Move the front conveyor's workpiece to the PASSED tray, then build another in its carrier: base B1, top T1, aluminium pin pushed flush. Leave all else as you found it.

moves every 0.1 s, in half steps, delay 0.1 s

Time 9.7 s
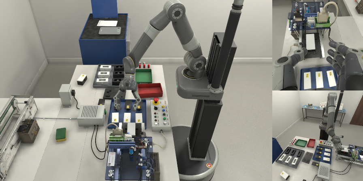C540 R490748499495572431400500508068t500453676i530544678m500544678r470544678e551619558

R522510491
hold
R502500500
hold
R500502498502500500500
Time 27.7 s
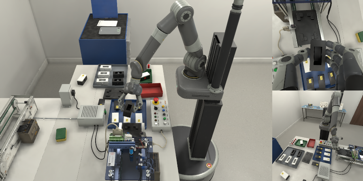C540 R489758508479589460403487521044t500467675i530534678m500534678r470534677e561616548

R517516397497480503500
R517516401497480503500
R512512423499484502500
R510508446499490502500
R504502474499496502500
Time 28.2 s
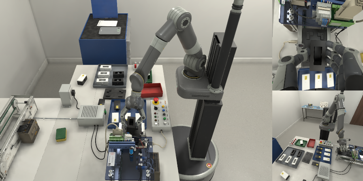C540 R493763482485588456401485504044t500467675i530534678m500534678r470534677e557621537

hold
R500498502
hold
R500500498
R503504485500496500500
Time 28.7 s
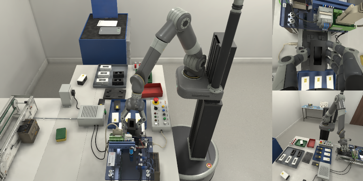C540 R494763480484588455401484503044t500467675i530534678m500534678r470534677e556622536

R504510474499494502500
R502518481
R501520496
R501514504500500500500
R499506504
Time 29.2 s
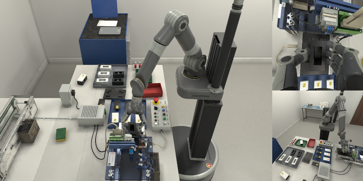C540 R494767476485588454401483500044t500467675i530534678m500534678r470534677e553624534

R500500508e501502496
R500500510502500500500e505500495
R501504504510502500500
R499508496518502500500
R502504493514502499500
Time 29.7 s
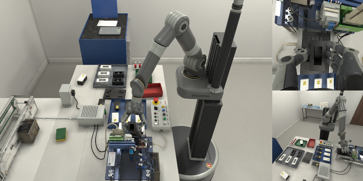C540 R494769478485591461401484500044t500467675i530534678m500534678r470534677e555625530

R507502496505502497500
R498504500500500484500
R490508500501500471500
R492510500501500479500
R496508501
